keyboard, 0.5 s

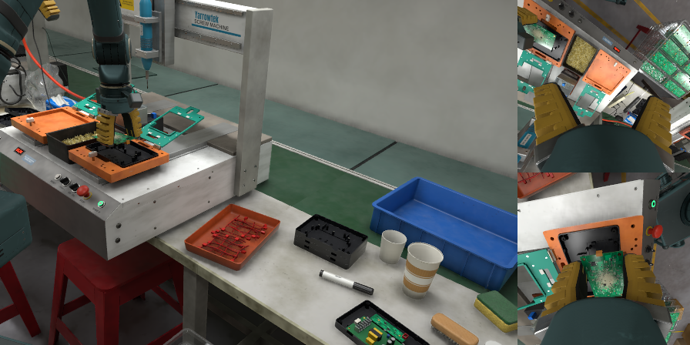R -282 415 967, 5 100 -4, -62 0 -78, 50. L -508 187 1078, 0 100 0, -97 0 25, 87. Camera 649, 4 44 90, 100 -9 0

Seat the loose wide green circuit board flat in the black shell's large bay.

R> a2 f4 w1 x7
